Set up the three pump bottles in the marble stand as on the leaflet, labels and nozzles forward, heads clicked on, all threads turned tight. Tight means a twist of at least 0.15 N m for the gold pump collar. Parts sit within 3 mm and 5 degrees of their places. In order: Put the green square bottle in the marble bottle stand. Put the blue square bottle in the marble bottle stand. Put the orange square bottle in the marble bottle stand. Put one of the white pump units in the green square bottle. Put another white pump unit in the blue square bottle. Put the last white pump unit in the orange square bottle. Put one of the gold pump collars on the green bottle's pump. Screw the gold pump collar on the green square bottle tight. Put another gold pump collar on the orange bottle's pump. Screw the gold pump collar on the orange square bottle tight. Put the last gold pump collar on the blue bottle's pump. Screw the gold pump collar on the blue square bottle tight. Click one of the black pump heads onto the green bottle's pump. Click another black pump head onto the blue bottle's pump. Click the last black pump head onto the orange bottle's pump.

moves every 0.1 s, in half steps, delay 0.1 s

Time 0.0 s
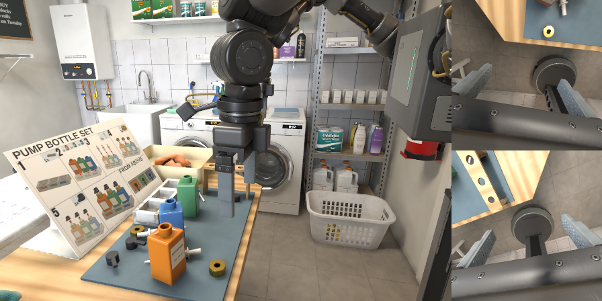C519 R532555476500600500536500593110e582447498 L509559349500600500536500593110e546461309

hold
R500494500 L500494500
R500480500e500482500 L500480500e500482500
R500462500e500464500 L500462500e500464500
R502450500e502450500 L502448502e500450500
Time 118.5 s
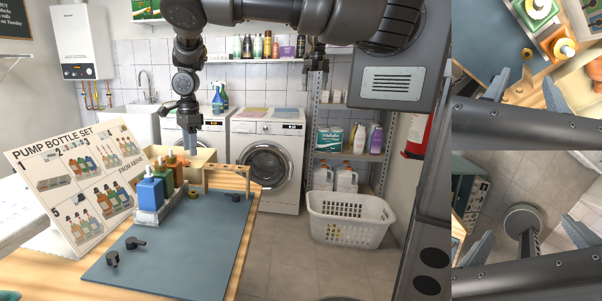C519 R603538554500600500587500550110e655449580 L475578455500600500460500591054e485476404

L504610499
L500596500
L500574498502500500500
L500546500
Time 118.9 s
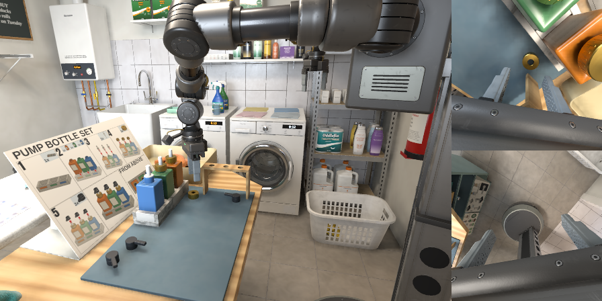C519 R603538555500600500587500550110e655449580 L476599454500600499463501593054e485490408

L500522500
hold
hold
L502502500
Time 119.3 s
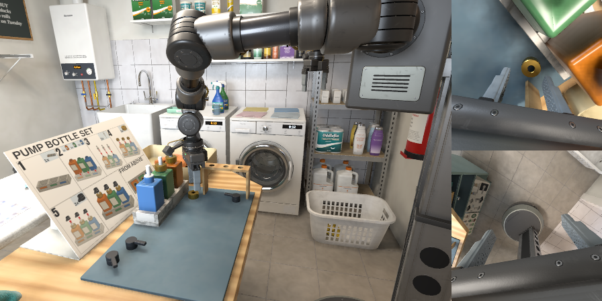C519 R603538555500600500587500550110e655449580 L476605454500600500463500593054e485495408

L502518500
L502538502
L500550502
L500546502
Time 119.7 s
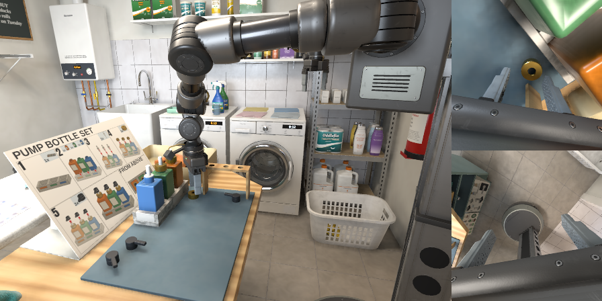C519 R603538555500600500587500550110e655449580 L476610455500600500463500593054e486498409

L500530500
hold
L498500500500500500500
L500500498500500500469
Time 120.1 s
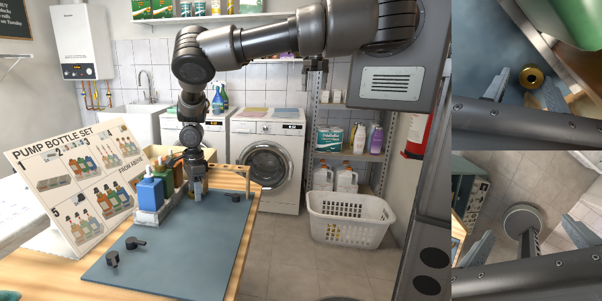C519 R603538555500600500587500550110e655449580 L476615455500600500463500593054e487503411

hold
hold
hold
hold
hold
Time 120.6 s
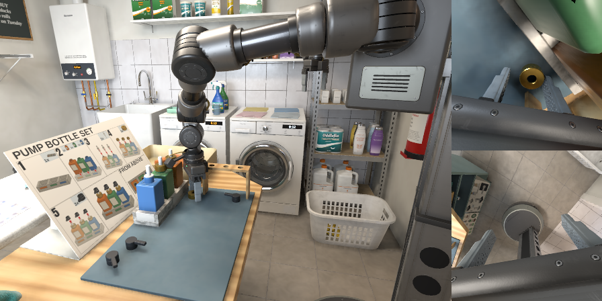C519 R603539555500600500587500550110e655449580 L476615455500600500463500593054e487503411

hold
hold
L500500500
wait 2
L500478500
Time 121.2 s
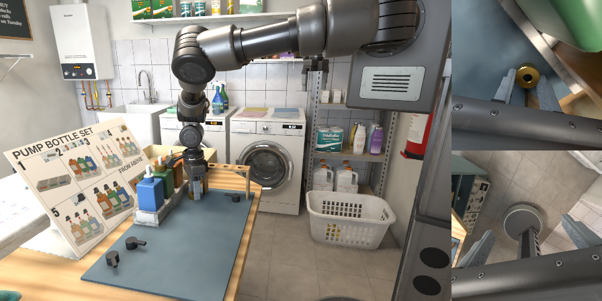C519 R603538555500600500587500550110e655449580 L476615455500600500463500593035e487503411

L500452500
L498420502
L500400500
L500388500
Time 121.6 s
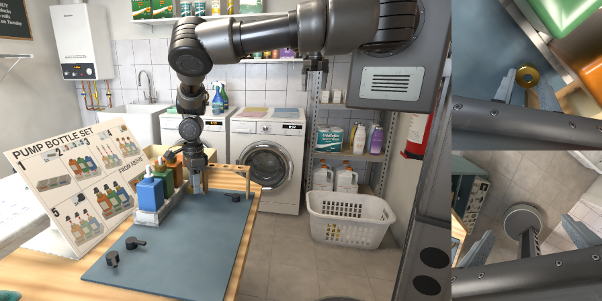C519 R603539555501600500587500550110e655449580 L476607455500600500463499593035e485496409

L500386500
L498388498498494498500e501416480
L493392493498482498500
L480404481498456500500
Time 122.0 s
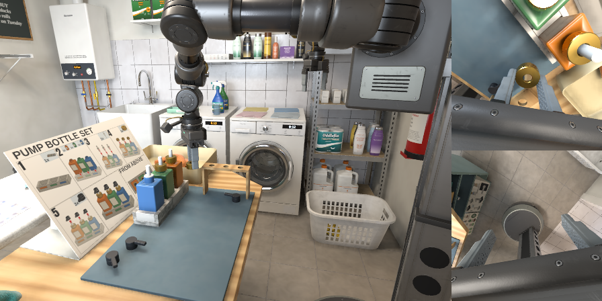C519 R603539555500600500587500550110e655449580 L476585455500600501462499593035e484480404

L470422472498432500500
L465452463498416500500
L461478458500408500500
L459496458500406500500
